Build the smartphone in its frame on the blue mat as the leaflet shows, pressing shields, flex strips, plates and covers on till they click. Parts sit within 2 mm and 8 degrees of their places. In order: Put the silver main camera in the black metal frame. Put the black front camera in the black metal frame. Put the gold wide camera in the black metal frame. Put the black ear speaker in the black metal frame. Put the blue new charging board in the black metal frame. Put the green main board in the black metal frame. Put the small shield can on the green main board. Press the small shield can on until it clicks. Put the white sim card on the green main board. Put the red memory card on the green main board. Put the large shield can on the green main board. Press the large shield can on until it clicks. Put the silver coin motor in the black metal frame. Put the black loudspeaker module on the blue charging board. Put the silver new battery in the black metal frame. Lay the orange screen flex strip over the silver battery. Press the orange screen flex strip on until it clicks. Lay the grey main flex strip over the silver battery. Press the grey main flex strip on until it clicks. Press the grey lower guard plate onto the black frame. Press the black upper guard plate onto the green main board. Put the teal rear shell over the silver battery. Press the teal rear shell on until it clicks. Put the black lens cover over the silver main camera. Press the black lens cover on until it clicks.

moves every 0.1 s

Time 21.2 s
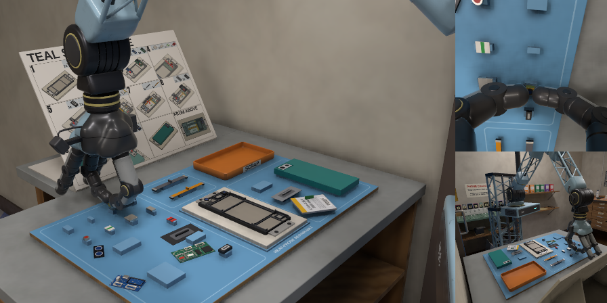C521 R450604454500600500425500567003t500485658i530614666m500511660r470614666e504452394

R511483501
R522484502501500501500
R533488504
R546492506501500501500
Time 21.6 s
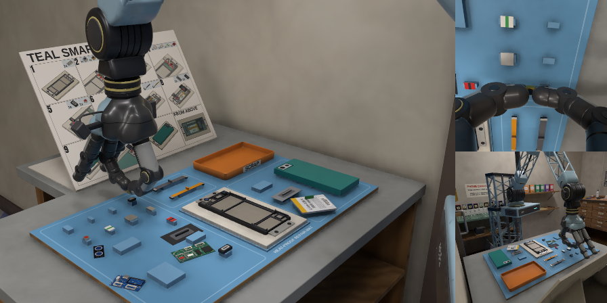C521 R461598456499600501425498567003t500485658i530613666m500511660r470613666e510445393

R554495507
R559497507501500501500
R558499507
R551503506501500501500
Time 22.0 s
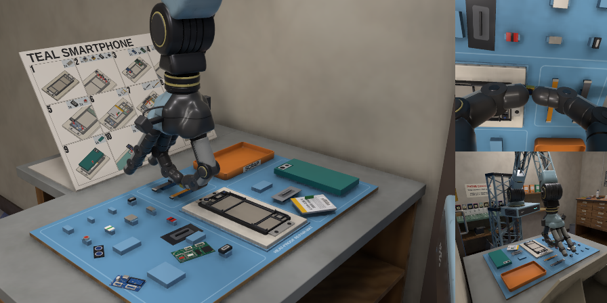C521 R485597458497600502425496566003t500485658i530613666m500511660r470613666e524438395

R540507505
R527513503
R516516502
R507511500
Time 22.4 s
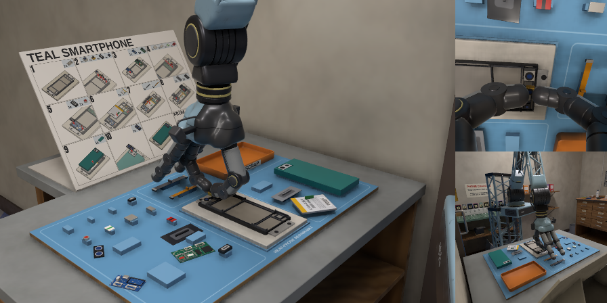C521 R495602459497600503425496566003t500485658i530613666m500511660r470613666e529438399

hold
hold
hold
R500504500
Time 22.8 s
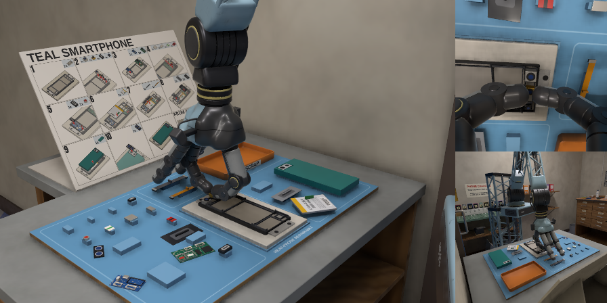C521 R495602459497600503425496566003t500485658i530613666m500511660r470613666e529438399

R500507500
hold
R500502500
R500500499
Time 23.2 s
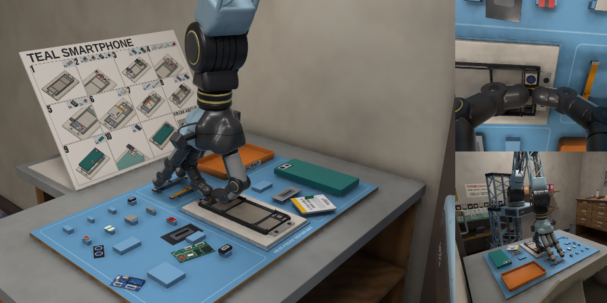C521 R495604459497600503425496566003t500485658i530613666m500511660r470613666e528439400

hold
Ri500502498m500498499r500502498
Rt500501500i500501499m500499500r500501499
R500499500t500499500i500501500m500501500r500501500
R500497500
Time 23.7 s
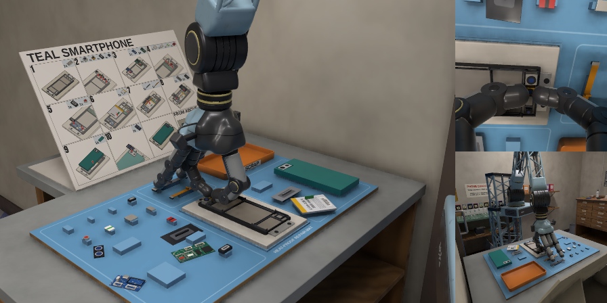C521 R495604459497600503425496566003t500485658i530611668m500511660r470611668e528439400

R499493500t500498500m500502500
R496484500t500499500i500506495r500506495
R491477501i500509493r500509493
R482478502i500509493r500509493
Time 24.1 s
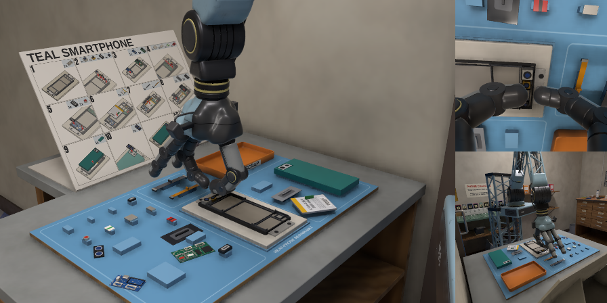C521 R493598459497600503425495566006t500484658i530617663m500513660r470617663e530436397

R473485502499500499500i500507495r500507495
R462492503
R454497504499500499500i500502498r500502498
R450502504499501499500
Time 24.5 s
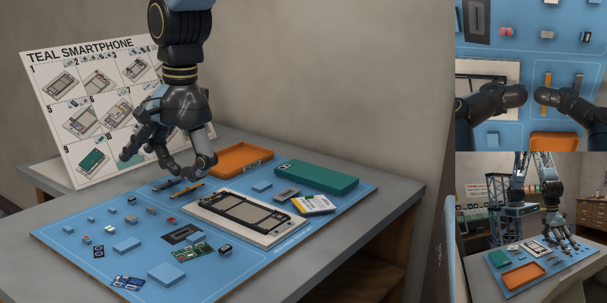C521 R479594461498600502425497567006t500484658i530623659m500513660r470623659e523439395

R451506504499501499500
R458510503499500499500i500503497r500503497
R468514502
R478520501500500500500
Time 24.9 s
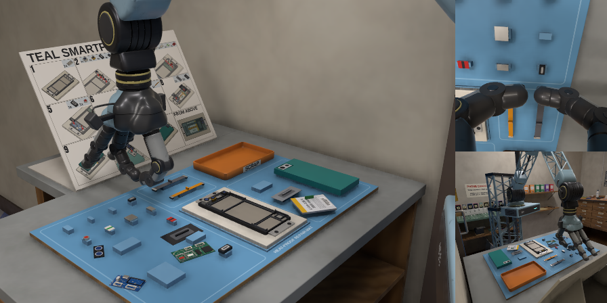C521 R462597462500600500426500567006t500484658i530623659m500513660r470623659e511447397

R487524501
R494517500
hold
R500499500
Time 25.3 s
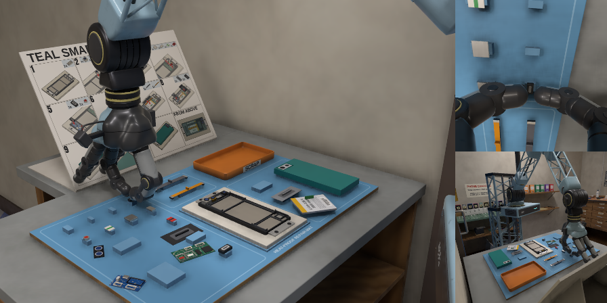C521 R457605462500600500426500567006t500484658i530622659m500513660r470622659e507452399

hold
hold
R501502500
R501504500t500502500i500502498m500498500r500502498
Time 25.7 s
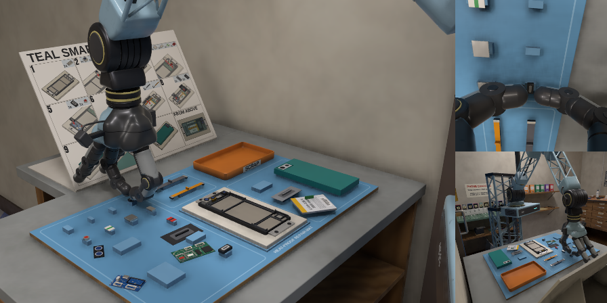C521 R457605462500600500426500567006t500484658i530622659m500513660r470622659e507452399

R500504500t500505500m500494500
hold
Rt500505500m500495500
Rt500501499m500497498
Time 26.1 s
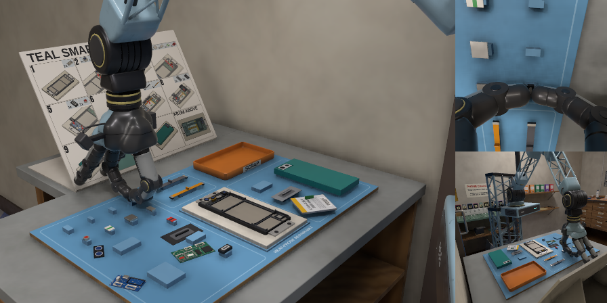C521 R457606462500600500426500567000t500487659i530621660m500510662r470621660e507453400

Rt500501498i500500499m500496497r500500499
Ri500498501m500496496r500498501
Ri500498502m500496497r500498502
hold
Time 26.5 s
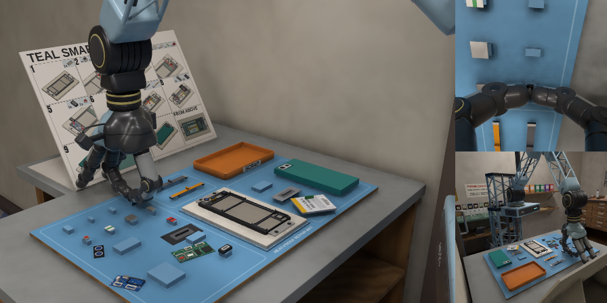C521 R457606462500600500426500567001t500486659i530616665m500510660r470616665e507453400

Ri500501499r500501499
hold
R500499500
R500497500
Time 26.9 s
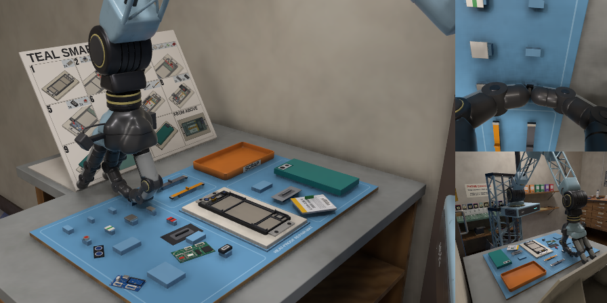C521 R457606462500600500426500567001t500486659i530613666m500510660r470613666e507453400

R501494500
R505491500
R510490500
R519491500
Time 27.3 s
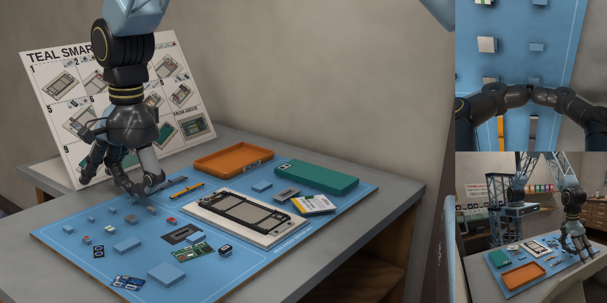C521 R459602462500600500426499567001t500486659i530613667m500510660r470613667e509450399

R529494500
R540495501
R549497500499499500500
R553498500
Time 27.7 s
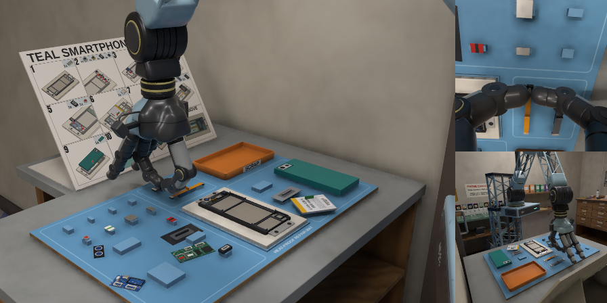C521 R475600462499600500425499567001t500486659i530613667m500510660r470613667e518444399

R552500500
R544501500500500499500
R535504500
R524506500
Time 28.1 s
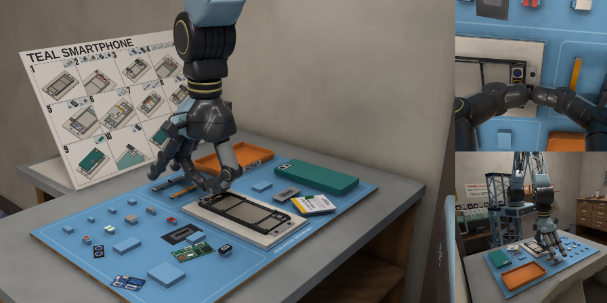C521 R492601462499600500425500566001t500486659i530613667m500510660r470613667e528440401

R515508500
R507506500
hold
hold
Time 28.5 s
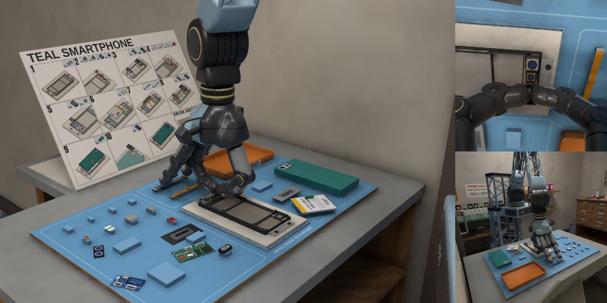C521 R498603462500600500425500566001t500486659i530613667m500510660r470613667e529440402

R499500500500499500500
Rt500503498m500497499
R500500500
hold
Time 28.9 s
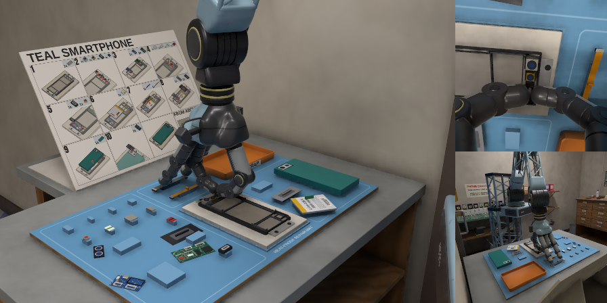C521 R498603462500600500425500566001t500486658i530613667m500510661r470613667e529440402

R500501500
R500503500500499500500
R500503500
hold
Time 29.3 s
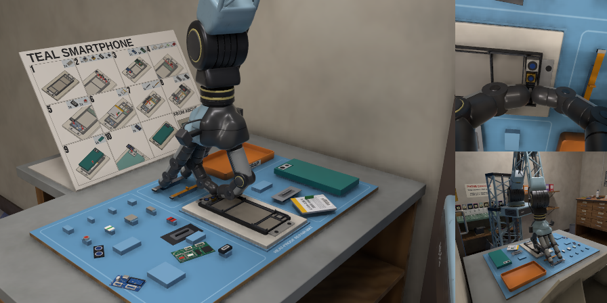C521 R498604462500600500424500565001t500486658i530613667m500510661r470613667e529441403

hold
Rt500501499i500502499m500498499r500502499
Rt500501500i500501500m500500501r500501500
Rt500499500m500501500
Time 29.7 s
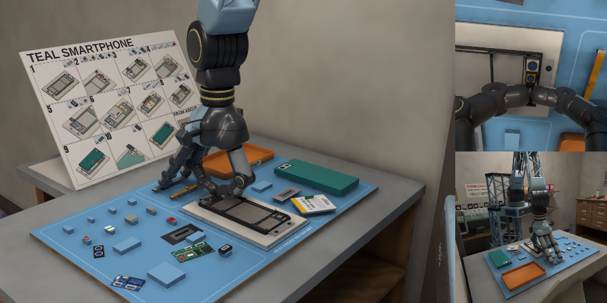C521 R498604462500600500424500565001t500486658i530614666m500510661r470614666e529441403

hold
Rt500498500m500502500
Rm500502500
R500498500t500499500
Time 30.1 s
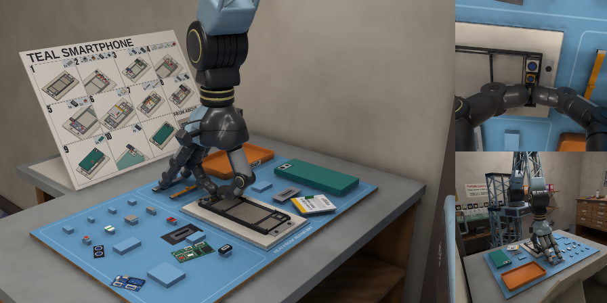C521 R498604462500600500424500565003t500485658i530612667m500512661r470612667e529441403

R500495500t500501500i500503497m500502500r500503497
R499481498500497500500t500498500i500508494m500503500r500508494
R497459494500492500500t500495499i500510492m500506499r500510492
R493448486501482500500t500492500m500508499
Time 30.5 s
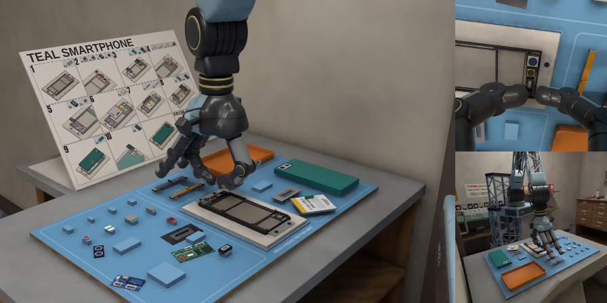C521 R497596461500600500421500561008t500483658i530616664m500515661r470616664e532436398

R489454476500471500500i500508493r500508493
R484468465500463500500
R479478455500460500500m500501500
R476485449500460501500i500503497r500503497
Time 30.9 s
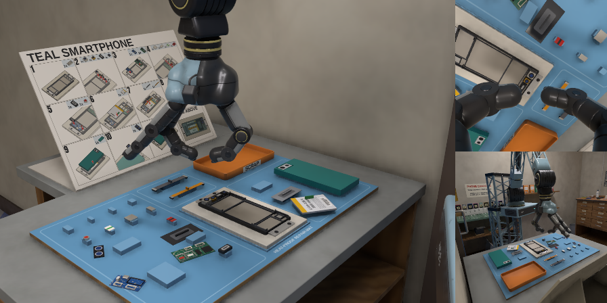C521 R491581448499600501401499516020t500477658i530622659m500521660r470622659e540426386

R475492447499461501500
R476499448499461500500
R476504447499460500500i500504496r500504496
R475510447499460501500
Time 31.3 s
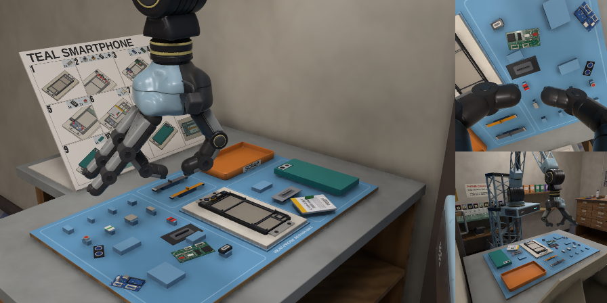C521 R481579428499600500406499466021t500477658i530622660m500521660r470622660e541423379

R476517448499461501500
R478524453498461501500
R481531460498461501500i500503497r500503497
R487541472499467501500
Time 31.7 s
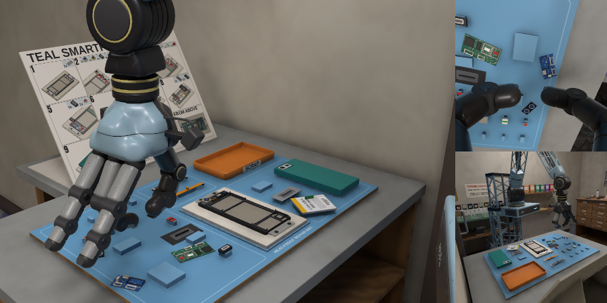C521 R471589406499600498447497415021t500477658i530622660m500521660r470622660e535426382

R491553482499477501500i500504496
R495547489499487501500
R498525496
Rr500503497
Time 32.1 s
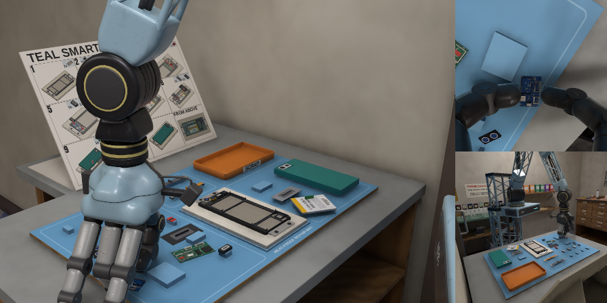C521 R468606400499600496468496405021t500477658i530621660m500521660r470621660e523436390

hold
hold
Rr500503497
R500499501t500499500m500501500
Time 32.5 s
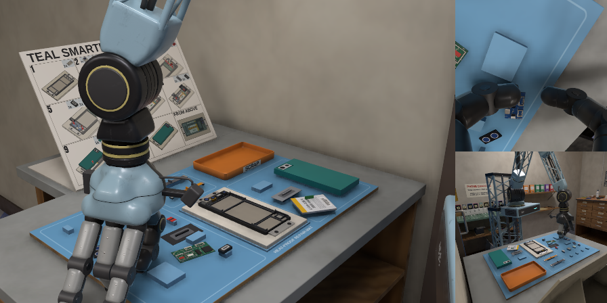C521 R468606400499600496467496406021t500477658i530621660m500521660r470620661e523435390

R497499506500502500500r500503497
R493499512500504500500r500503497
R491501515500504500500m500501500r500503497
R491502514500504500500r500507494
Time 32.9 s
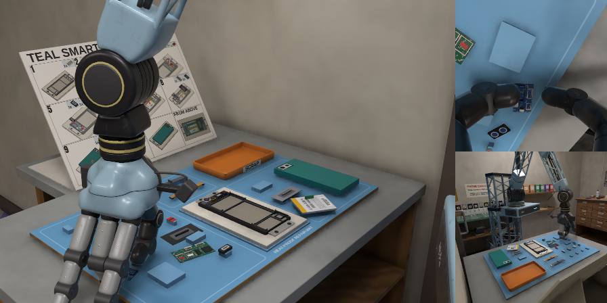C521 R466606405498600496463496407023t500476658i530621660m500522660r470617663e523437392

R495502509
Rr500508493
Rr500503497
hold
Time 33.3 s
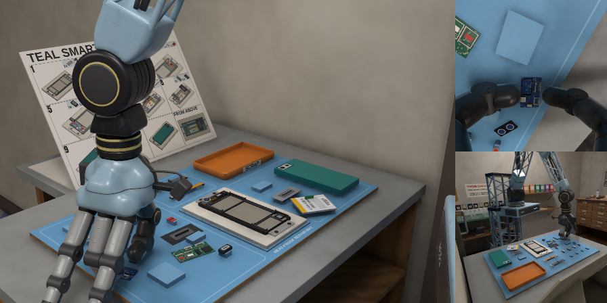C521 R464606407498600496461496408023t500476658i530621660m500522660r470625657e522438393

hold
R500504500
R500507500t500502500i500503497m500498500
R500506500t500505500m500495500
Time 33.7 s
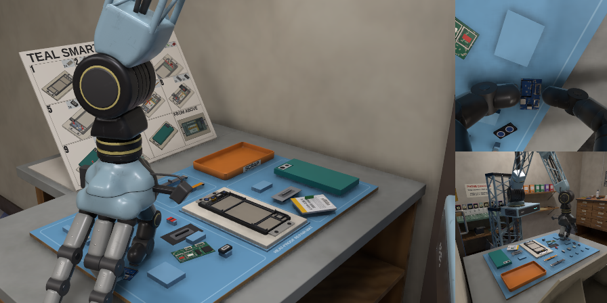C521 R464608407498600496461496408023t500476658i530621660m500522660r470625657e521438393

Rm500495500
Rt500504500m500495500
Rt500499500m500499500
Rt500500499i500503498m500496498r500497503
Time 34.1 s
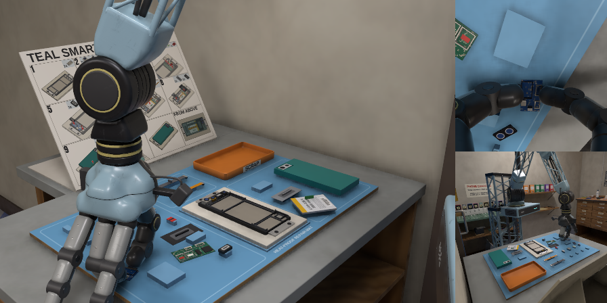C521 R464608407498600496461496408016t500479658i530620661m500519661r470625657e521439393

Ri500500499r500493506
Rt500502499i500498501m500496498r500493506
Ri500494504r500495504
Ri500494505r500495504
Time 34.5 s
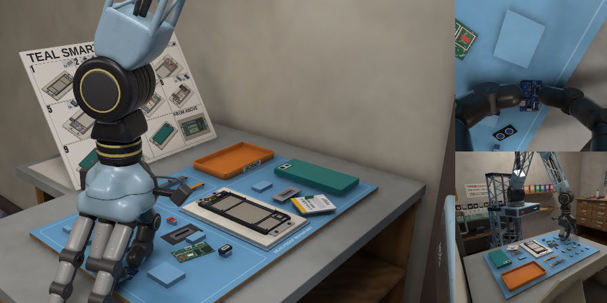C521 R464608407498600496461496408016t500479658i530618662m500518660r470618662e521439393

Ri500495504r500495504
Ri500495504
hold
hold
